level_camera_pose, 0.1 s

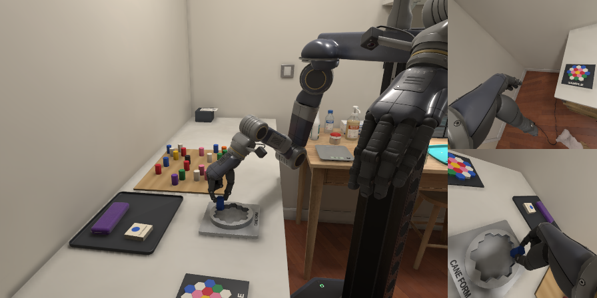R -14 457 815, -1 100 1, -93 -1 -37, 7, tips 15 32 125, 15 64 125, 6 45 63, -10 43 56, -22 42 51. L 214 169 373, 0 100 0, 79 0 62, 96, tips 15 12 123, 21 -106 124, 4 -106 125, -13 -107 122, -28 -104 102. Base. Camera 522, 0 34 94, 100 1 0
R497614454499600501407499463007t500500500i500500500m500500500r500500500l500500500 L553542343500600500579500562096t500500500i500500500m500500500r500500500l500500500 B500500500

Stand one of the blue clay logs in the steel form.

R496616454499600501407499463000t501512497i502489497l501499501
